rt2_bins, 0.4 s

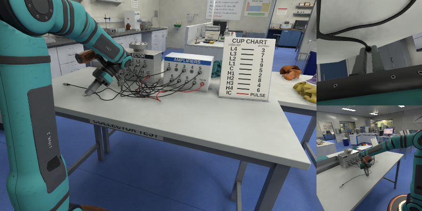R 498 158 34, -62 45 -64, -59 -80 1, 12. Camera -182 -386 364, 86 26 -43, 30 -95 3

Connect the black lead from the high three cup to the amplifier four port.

0 150 67 154 128 127 50 255
